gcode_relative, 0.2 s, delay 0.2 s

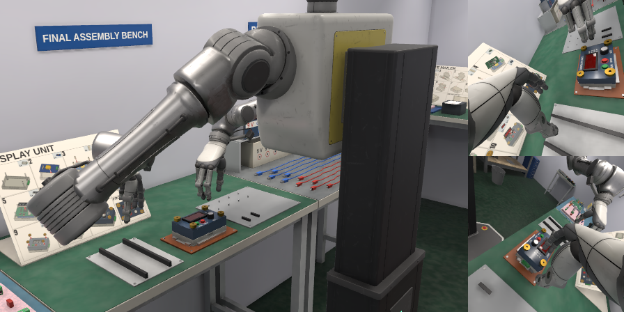R 441 -64 912, -1 2 -100, -21 98 2, 60, tips 12 13 133, 26 88 135, 7 89 135, -11 43 71. L 506 179 910, 0 0 -100, -64 77 0, 84, tips 11 -1 133, 26 -101 135, 7 -101 135, -11 -43 71. Base. Camera -497 899 1418, 64 -72 -28, -75 -66 0

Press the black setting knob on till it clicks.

T1 G91 G1 X18.3 Y-25.2 Z1.4 A-0.3 B0.0 C-14.7 S60.1
T2 G91 G1 X0.0 Y0.0 Z0.0 A0.0 B0.0 C0.0 S84.0
